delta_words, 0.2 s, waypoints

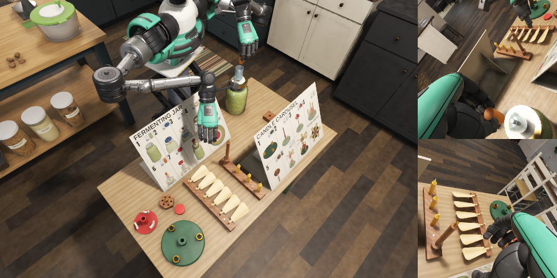R 8 814 592, 0 100 0, 6 0 -100, 53, tips 15 13 124, 21 80 126, 4 81 125, -12 81 122, -28 83 109. L 141 700 925, 1 100 0, -25 1 97, 13, tips 16 -33 124, 21 -62 126, 4 -60 126, -12 -54 121, -27 -57 109. Base. Camera 1040, -1 82 57, 100 1 0

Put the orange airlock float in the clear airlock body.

R left 29 down 31 near 52 cw 5 open 1t500499500i500501499r500500500l500499500 L left 6 down 13 cw 1 close 13t501489496i500507498m499504498l500500500 B500500500
